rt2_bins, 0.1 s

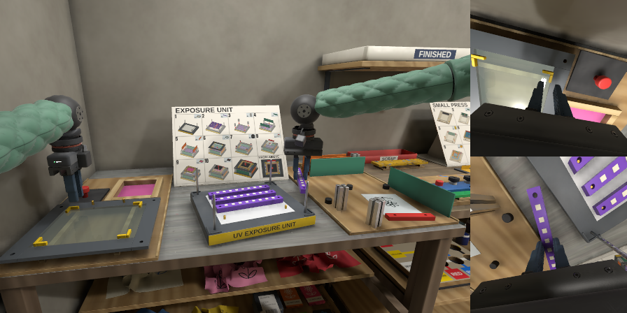R 731 -438 68, 0 0 -100, 65 76 0, 19. L 948 162 74, 0 1 -100, 91 -41 0, 20. Base. Camera 213 160 353, 80 -54 -28, -56 -83 0

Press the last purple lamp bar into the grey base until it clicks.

0 123 149 130 128 128 102 255 128 128 128 128 128 128 208 128 128 128
